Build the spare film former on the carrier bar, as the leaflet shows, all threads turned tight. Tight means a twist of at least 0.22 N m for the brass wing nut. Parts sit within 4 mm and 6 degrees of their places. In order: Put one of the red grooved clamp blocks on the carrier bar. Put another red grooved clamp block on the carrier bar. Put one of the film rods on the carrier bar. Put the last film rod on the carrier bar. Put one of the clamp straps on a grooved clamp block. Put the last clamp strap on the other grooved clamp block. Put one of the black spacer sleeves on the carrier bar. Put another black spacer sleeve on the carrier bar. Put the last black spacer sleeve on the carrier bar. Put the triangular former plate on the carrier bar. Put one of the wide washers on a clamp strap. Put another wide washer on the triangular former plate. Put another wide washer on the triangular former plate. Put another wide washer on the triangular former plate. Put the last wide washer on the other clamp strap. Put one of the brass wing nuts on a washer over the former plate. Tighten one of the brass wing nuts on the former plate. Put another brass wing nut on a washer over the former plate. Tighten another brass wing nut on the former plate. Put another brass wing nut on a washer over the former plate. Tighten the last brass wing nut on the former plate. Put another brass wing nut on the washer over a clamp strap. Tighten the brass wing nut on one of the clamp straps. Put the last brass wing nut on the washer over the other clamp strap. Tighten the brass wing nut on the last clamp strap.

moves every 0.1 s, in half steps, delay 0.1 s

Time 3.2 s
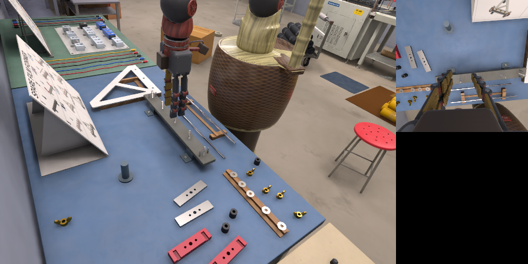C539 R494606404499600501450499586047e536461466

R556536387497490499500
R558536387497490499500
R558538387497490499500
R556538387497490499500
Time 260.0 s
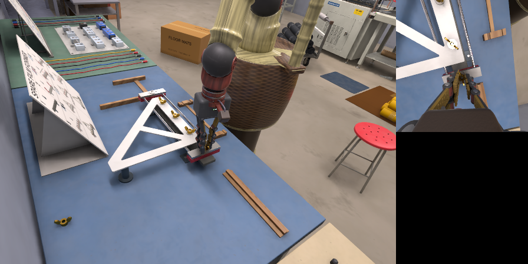C539 R520631395501600501593499536014e544476450

hold
hold
R501496502500498500512
hold
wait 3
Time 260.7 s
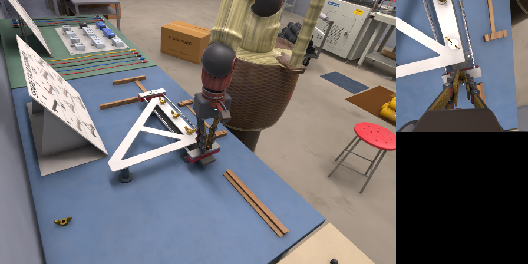C539 R520631395501600501593499537014e544476450

hold
hold
R501484504
R501464504498500501505
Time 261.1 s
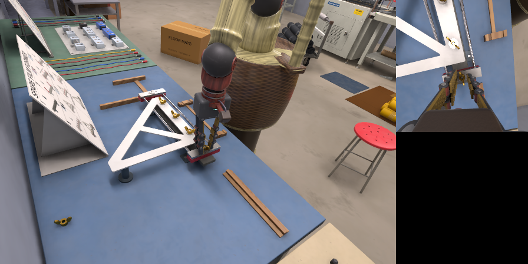C539 R520631395501600501593499538026e544476450

R487434498498496501500
R468414492500488500500
R434416481500472500500
R404440474500454500500
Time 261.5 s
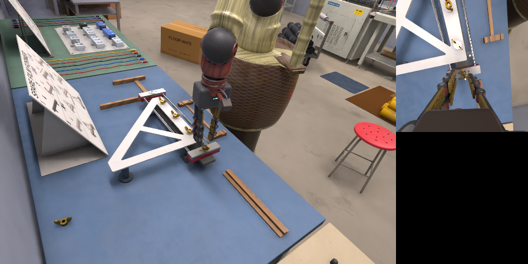C539 R517620394500600500591499541031e545470455

R383468467502442499500
R376484465502436499500
R376492465500432500500
R376494467498432501500
